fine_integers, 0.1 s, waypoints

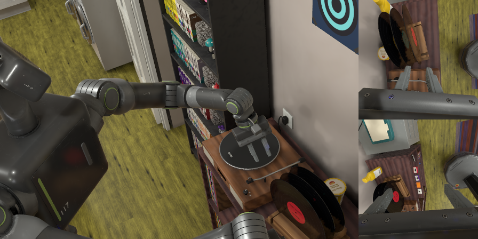R 625 24 418, 0 25 -97, -72 -67 -17, 110. L 485 448 332, 32 -8 -94, -76 -61 -21, 32. Camera 854 -541 1426, -42 64 -65, 89 42 -17
62493,2394,41750,-26757,11404,1419,11000,48486,44810,33212,-27119,13463,-4996,3222

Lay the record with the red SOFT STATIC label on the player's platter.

62505,2442,41717,-26747,11394,1415,11000,51069,44259,31574,-28486,11778,-5542,3222
